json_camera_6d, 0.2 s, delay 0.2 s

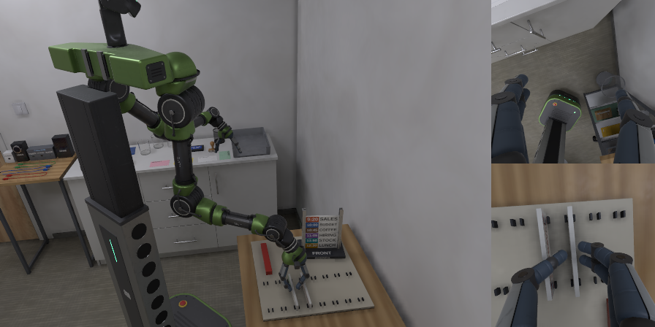R 177 451 1282, 0 99 16, -100 2 -9, 16, tips 0 -17 145, 12 16 147, -12 16 147. L -103 -77 2052, 11 85 51, 95 6 -30, 126, tips 0 75 145, 12 -74 147, -12 -74 147. Base. Camera 1870, -6 -88 -47
{"right": {"position": [0.177, 0.451, 1.282], "rotation": [0.094, 0.154, -0.984, -0.996, 0.018, -0.092], "gripper": 0.016, "thumb": [0.000, -0.017, 0.145], "index": [0.012, 0.016, 0.147], "middle": [-0.012, 0.016, 0.147]}, "left": {"position": [-0.103, -0.077, 2.052], "rotation": [0.291, -0.520, 0.803, 0.951, 0.063, -0.304], "gripper": 0.126, "thumb": [0.000, 0.075, 0.145], "index": [0.012, -0.074, 0.147], "middle": [-0.012, -0.074, 0.147]}, "base": [0.000, 0.000, 0.000]}

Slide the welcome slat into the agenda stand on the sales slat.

{"right": {"position": [0.178, 0.466, 1.290], "rotation": [0.094, 0.154, -0.984, -0.996, 0.019, -0.092], "gripper": 0.016, "thumb": [0.000, -0.017, 0.145], "index": [0.012, 0.015, 0.147], "middle": [-0.012, 0.015, 0.146]}, "left": {"position": [-0.103, -0.077, 2.052], "rotation": [0.291, -0.519, 0.803, 0.951, 0.063, -0.303], "gripper": 0.126, "thumb": [0.000, 0.075, 0.145], "index": [0.012, -0.074, 0.147], "middle": [-0.012, -0.074, 0.147]}, "base": [0.000, 0.000, 0.000]}
